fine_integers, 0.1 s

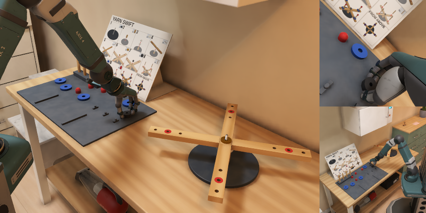R 480 -302 24, 0 0 -100, 79 -61 0, 28, tips 15 23 125, 24 66 126, 6 66 126. Base. Camera -559 -531 655, 87 9 -49, 11 -99 1
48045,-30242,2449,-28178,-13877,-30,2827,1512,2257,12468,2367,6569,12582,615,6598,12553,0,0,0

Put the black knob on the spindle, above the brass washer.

48033,-30235,2426,-28179,-13874,-23,1067,1612,4057,11968,2267,5669,12282,615,6098,12253,25,0,-5
